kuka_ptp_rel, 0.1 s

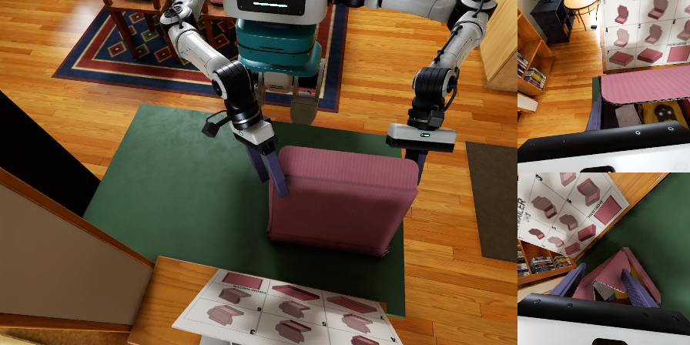R joints 95 -6 -78 41 -96 68 91, 671 112 266, 39 39 -83, -57 -60 -55, 85. L joints 100 70 -96 95 70 -57 37, 629 425 239, 68 5 -74, 8 -100 1, 2. Torso joints 328. Base. Camera 986 180 903, -46 -15 -87, -22 97 -5

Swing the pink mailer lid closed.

R: PTP_REL {A1 0.08, A2 -0.39, A3 -0.03, A4 -0.28, A5 -0.03, A6 -0.02, A7 0.13}
L: PTP_REL {A1 -0.04, A2 -0.26, A3 0.01, A4 0.67, A5 -1.42, A6 -0.74, A7 2.81}
L: GRIP(2.0)
